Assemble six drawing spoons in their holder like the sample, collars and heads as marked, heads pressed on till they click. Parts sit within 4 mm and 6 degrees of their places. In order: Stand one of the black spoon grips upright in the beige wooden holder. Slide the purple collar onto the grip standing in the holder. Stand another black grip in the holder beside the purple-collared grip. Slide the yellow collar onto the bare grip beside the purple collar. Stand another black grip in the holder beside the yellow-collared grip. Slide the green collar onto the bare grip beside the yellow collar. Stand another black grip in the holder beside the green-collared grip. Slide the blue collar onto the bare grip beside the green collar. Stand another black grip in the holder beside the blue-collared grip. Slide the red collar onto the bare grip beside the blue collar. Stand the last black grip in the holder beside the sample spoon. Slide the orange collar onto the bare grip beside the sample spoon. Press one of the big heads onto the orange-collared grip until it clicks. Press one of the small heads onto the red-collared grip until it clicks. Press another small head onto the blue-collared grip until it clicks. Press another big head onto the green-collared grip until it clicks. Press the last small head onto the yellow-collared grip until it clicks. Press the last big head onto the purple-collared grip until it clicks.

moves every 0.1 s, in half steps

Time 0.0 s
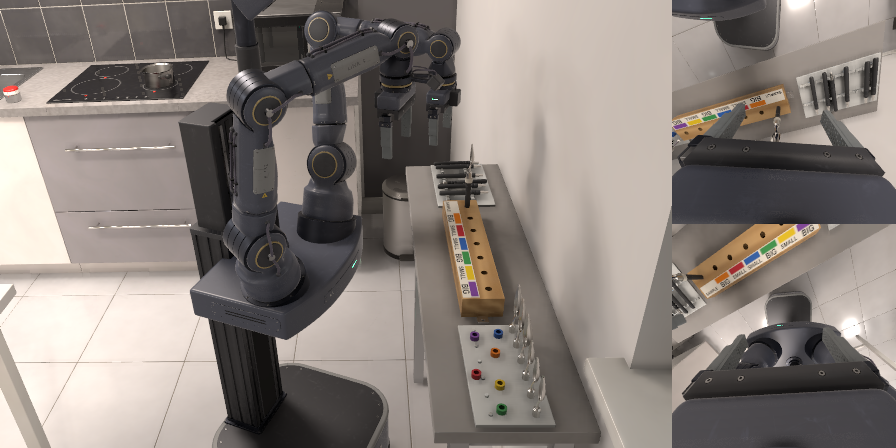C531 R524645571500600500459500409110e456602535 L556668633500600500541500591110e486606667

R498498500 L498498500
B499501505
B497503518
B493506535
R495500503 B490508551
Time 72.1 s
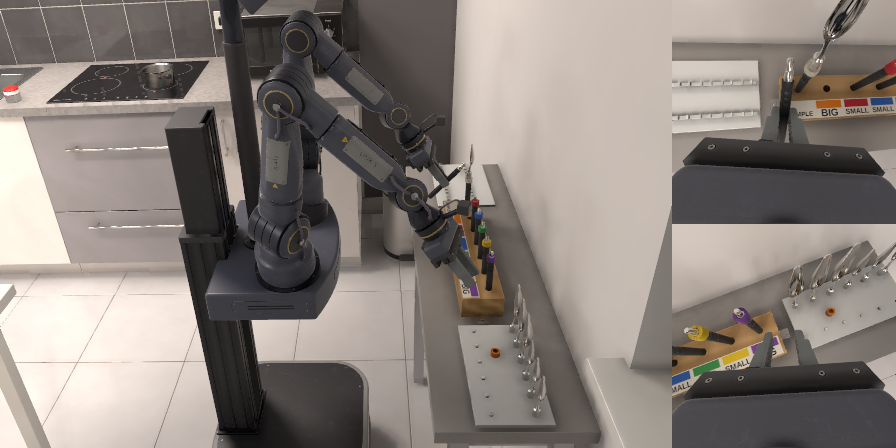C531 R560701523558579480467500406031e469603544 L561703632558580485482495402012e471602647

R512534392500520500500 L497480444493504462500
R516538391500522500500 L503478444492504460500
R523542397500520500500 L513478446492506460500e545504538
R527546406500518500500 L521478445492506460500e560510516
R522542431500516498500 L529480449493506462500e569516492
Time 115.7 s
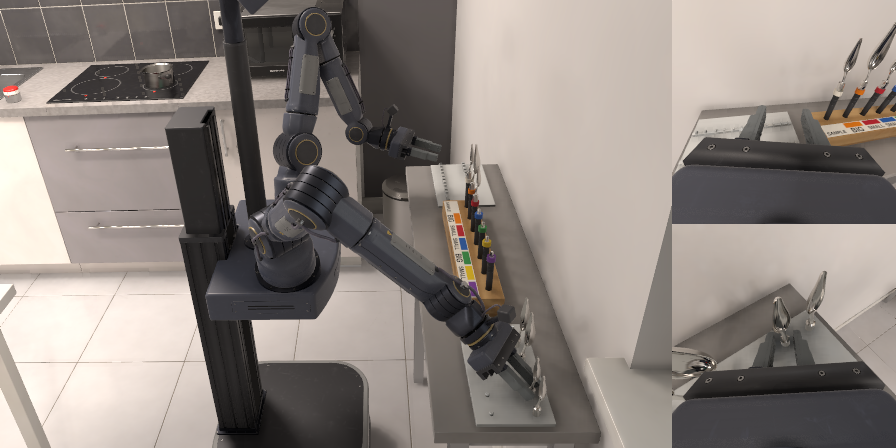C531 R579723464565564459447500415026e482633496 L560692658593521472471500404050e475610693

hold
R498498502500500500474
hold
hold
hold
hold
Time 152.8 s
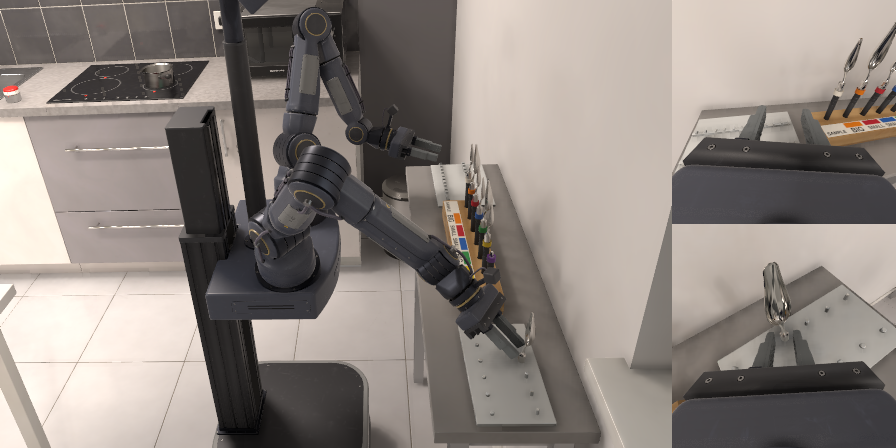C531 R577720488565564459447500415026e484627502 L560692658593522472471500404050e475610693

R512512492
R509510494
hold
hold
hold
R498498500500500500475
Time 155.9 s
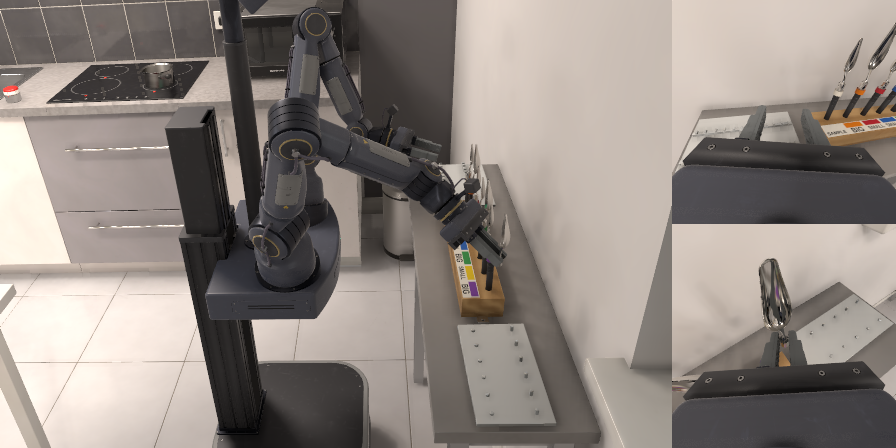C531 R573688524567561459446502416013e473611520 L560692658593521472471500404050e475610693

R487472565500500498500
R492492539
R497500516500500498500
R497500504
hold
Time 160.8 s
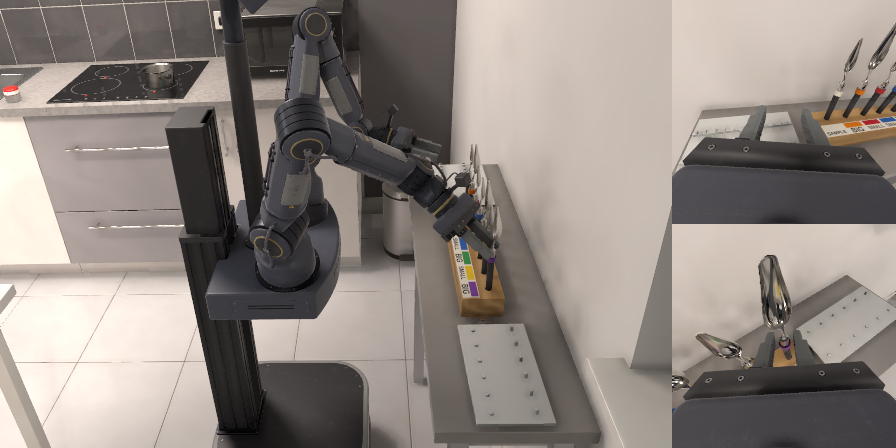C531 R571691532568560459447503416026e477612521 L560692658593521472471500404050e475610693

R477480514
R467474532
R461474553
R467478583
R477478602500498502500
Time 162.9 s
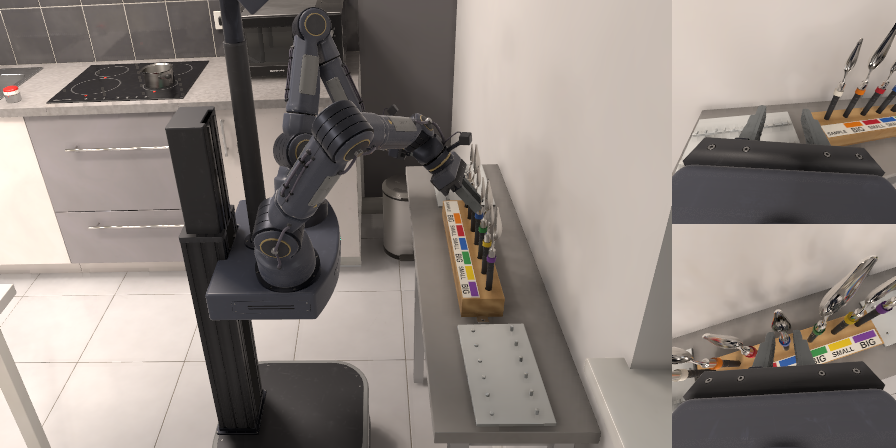C531 R572689577564574481472500404026e495616527 L560692658593521472471500404050e475610693

R509512496
hold
hold
R498498500
R498500500500500500474
hold
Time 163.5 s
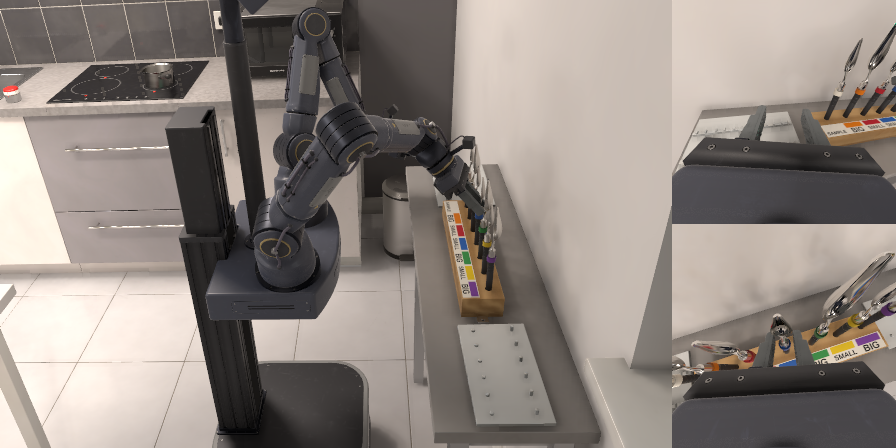C531 R574691576564574481472500404026e497617527 L560692658593521472471500404050e474610693

R498498500
hold
R498498500
hold
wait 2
R498498502500492500500
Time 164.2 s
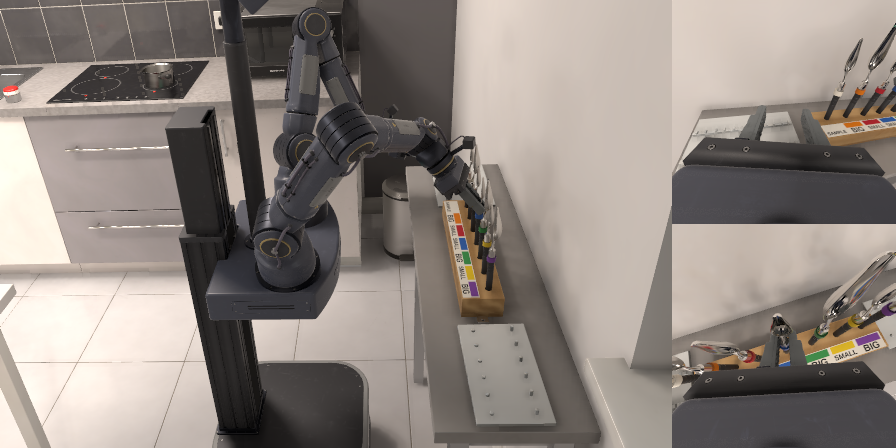C531 R574691576564574481472500404013e497617527 L560692658593521472471500404050e475610693

R498498502500482500500
R498498502500478498500
R498498502500478498500
R498498502500478500500
R496500501500480500513
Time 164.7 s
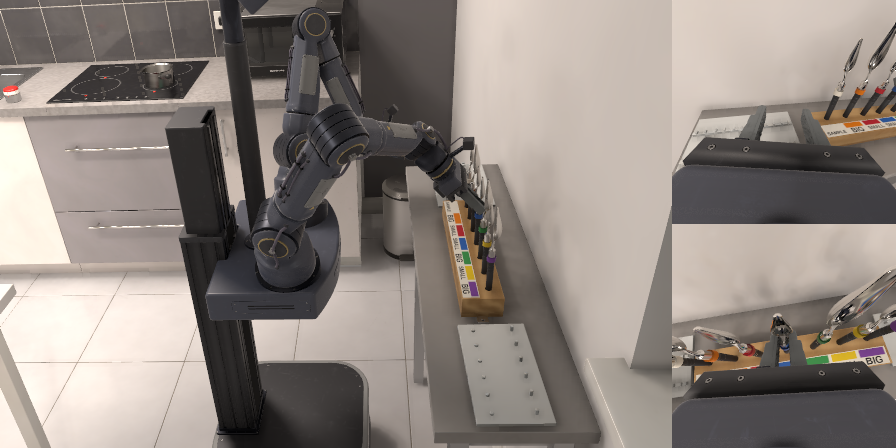C531 R574691577567574493490500401013e492616524 L560692658593521472471500404050e475610693

R498498500500486500500
R498498500
hold
hold
hold
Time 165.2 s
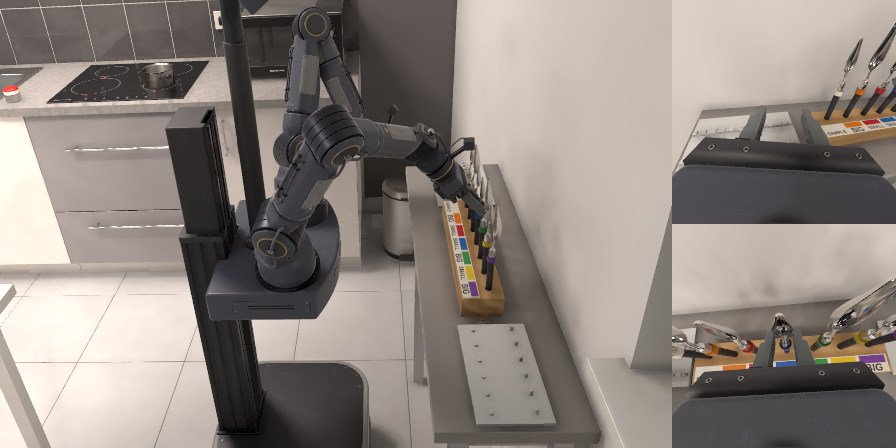C531 R574691577567574497496500400026e490616522 L560692658593521472471500404050e475610693

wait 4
R498500498
hold
hold
hold
R485488501
R475474501500502498525
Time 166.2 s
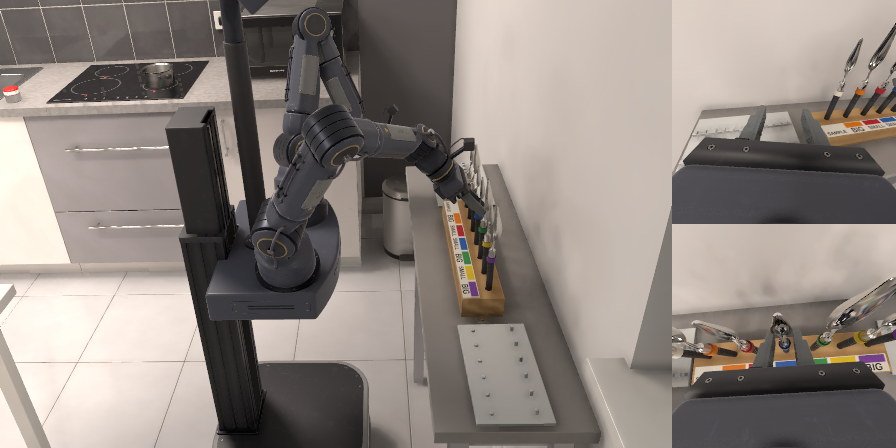C531 R573691577567574497496500400026e490616522 L560692658593522472471500404050e475610693

R465462501500508492500
R461458502498516487500
R454454505497524483500
R452452507496526481500
R447452510496526481500
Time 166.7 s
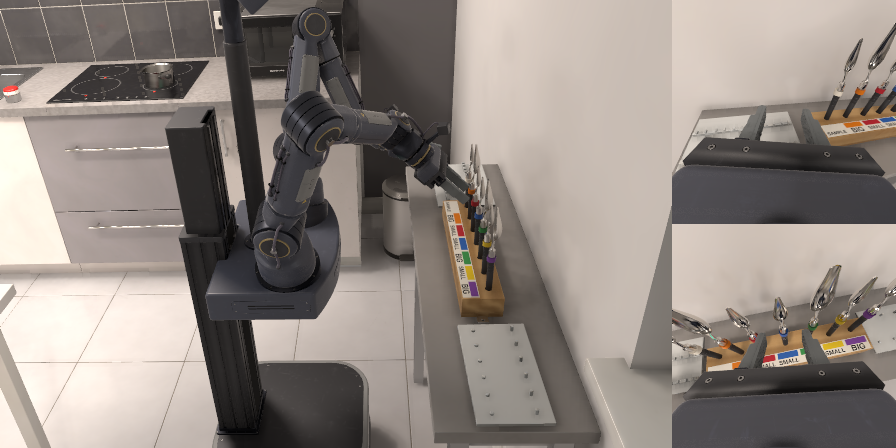C531 R564681578573567487483500402051e481610527 L560692658593521472471500404050e475610693

R451456509495524483500
R462466507497518487500
R475478503498512491500e505498505
R488490500499506496500
hold
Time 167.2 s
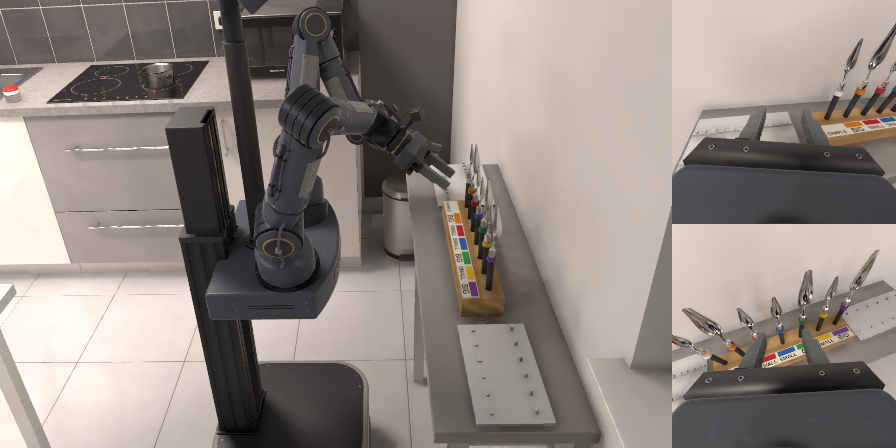C531 R555672580577557473467500406051e480609530 L560692658593521472471500404050e475610693

hold
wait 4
R496498499
hold
hold
hold
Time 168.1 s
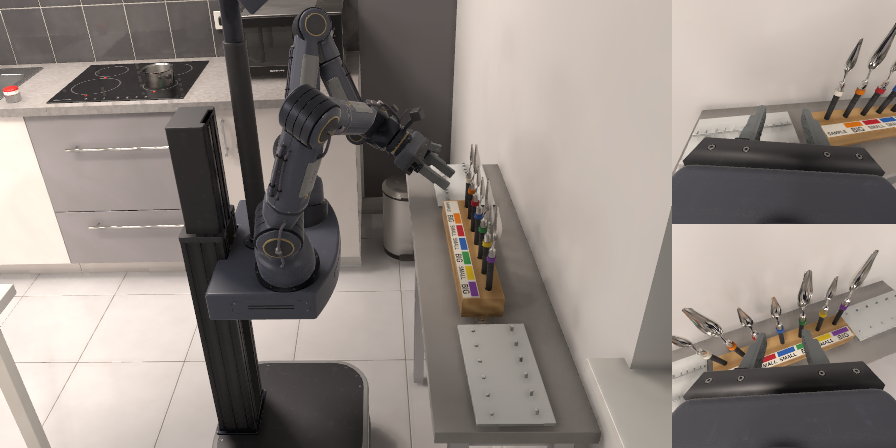C531 R555672580577557473467500406051e480609530 L560692658593521472471500404050e475610693

hold
hold
hold
hold
hold
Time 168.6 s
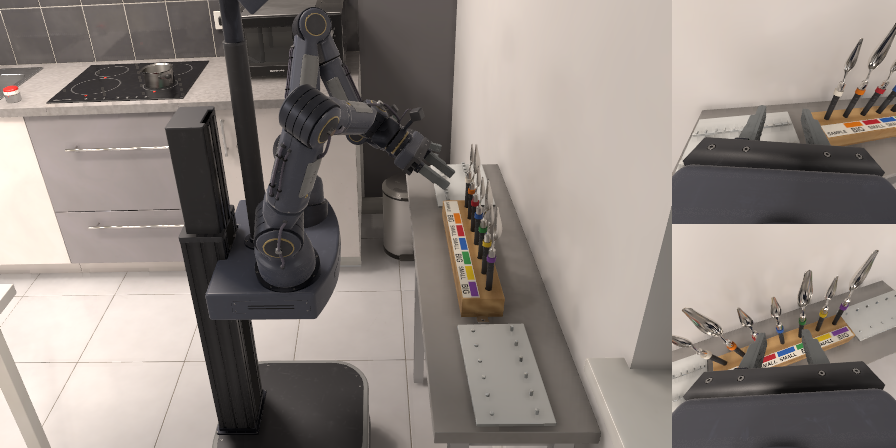C531 R555672580577557473467500406051e480609530 L560692658593521472471500404050e475610693

done
